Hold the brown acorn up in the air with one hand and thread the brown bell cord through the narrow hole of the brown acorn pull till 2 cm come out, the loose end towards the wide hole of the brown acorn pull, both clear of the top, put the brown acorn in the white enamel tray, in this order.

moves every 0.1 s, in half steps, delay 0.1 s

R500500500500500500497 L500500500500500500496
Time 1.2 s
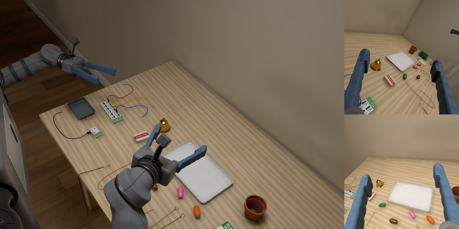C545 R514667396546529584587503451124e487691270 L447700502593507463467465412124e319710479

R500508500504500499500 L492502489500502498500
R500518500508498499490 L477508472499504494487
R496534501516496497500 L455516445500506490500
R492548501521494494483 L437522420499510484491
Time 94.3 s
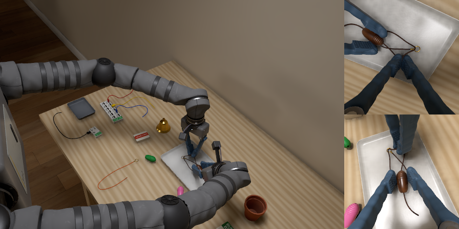C545 R538752436468571563589500546022e506672340 L533752450504599490424509564000e450673473

hold
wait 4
R500502500500500500516 L500500500500500500518
R500500500
hold
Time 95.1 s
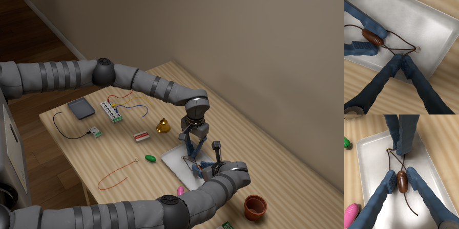C545 R538753436468571563589500546022e506672340 L533752450504599491424509564000e450673473

hold
hold
hold
hold
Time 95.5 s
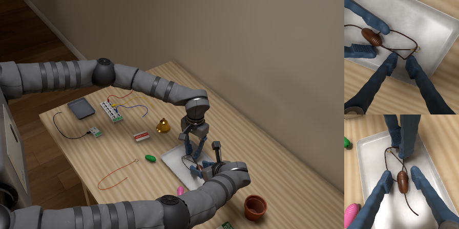C545 R538753436468571563589500546038e506672340 L533752450504599491424509564018e450673473

hold
hold
hold
hold
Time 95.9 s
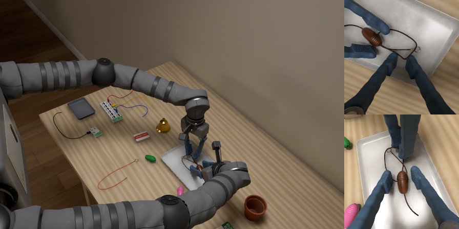C545 R538753436468571563589500546038e506672340 L533752450504599491424509564018e450673473

hold
R501490496 L500490500
R503478491 L498478500e497496507
R507460484 L496458503498500498500
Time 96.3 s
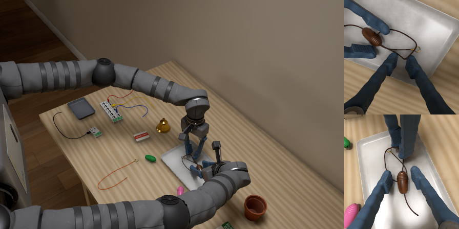C545 R538752436468571563589500546038e506671339 L533751450504599491424509564018e450672474

R510446478 L495444507495500497505
R515430471 L490428512492500491500
R518418464 L484418515488500488510
R521412460 L477414520482500481500
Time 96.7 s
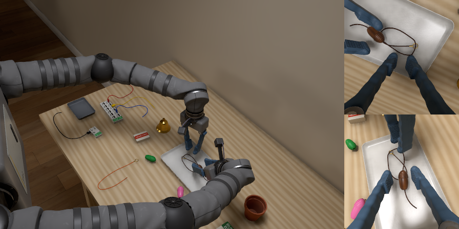C545 R540743432468571563589499545038e509663333 L532742451507599488424513564023e446669481

R521414458 L472420523480500477504
R519426460 L474432525480500477500
R514444467e503458473 L475448521480500481500
R510466478 L484470513486500488500
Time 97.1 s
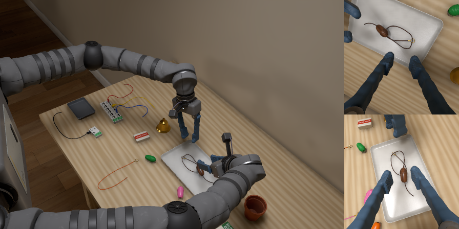C545 R543730425469571563589499545038e510655326 L528730455519596478426529561032e434668494

L491486508
hold
hold
R500498500
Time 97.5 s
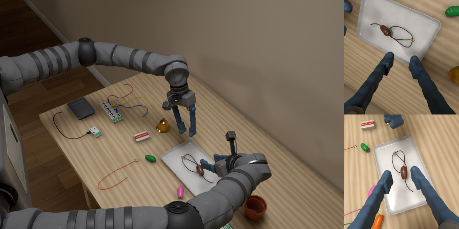C545 R544727423468571563589500545038e510653325 L526727456523594474428534560032e431669497

hold
hold
R500500500
hold
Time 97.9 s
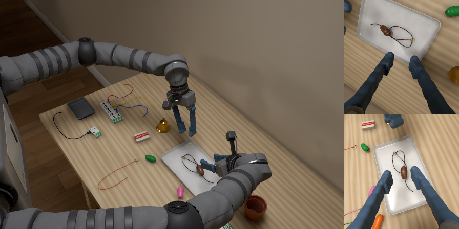C545 R544726423468571563589500546038e510653325 L526727456523594473428534560032e431669497

hold
hold
hold
hold
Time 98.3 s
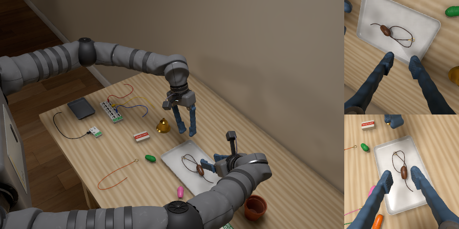C545 R544726423468571563589500546038e510653325 L526727456523594473428534560032e431669497

done
